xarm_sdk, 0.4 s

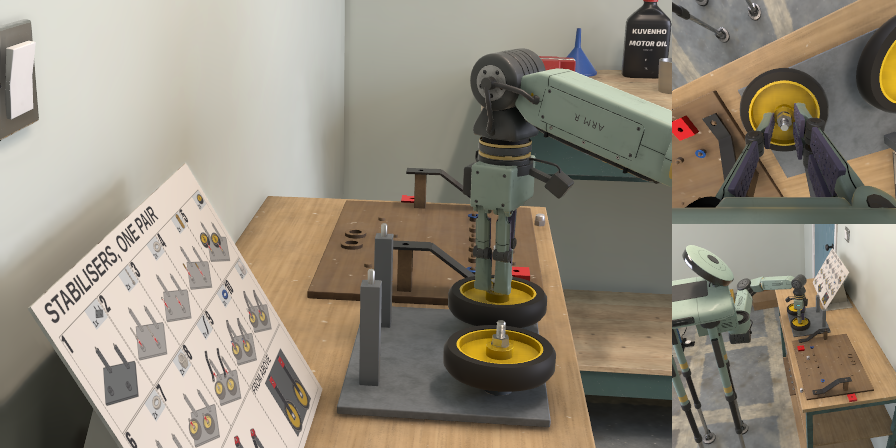R 601 128 89, 0 0 -100, 48 87 0, 25. Base. Camera 785 1391 551, 2 -95 -30, -100 -2 0
arm.set_servo_cartesian([600.7, 128.4, 89.4, -179.9, -0.2, 151.0])
arm.set_gripper_position(174)
base.move(0.0, 0.0, 0.0)

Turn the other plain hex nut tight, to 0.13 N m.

arm.set_servo_cartesian([600.9, 128.5, 91.2, -179.9, -0.2, 190.4])
base.move(-0.1, 0.0, 0.0)
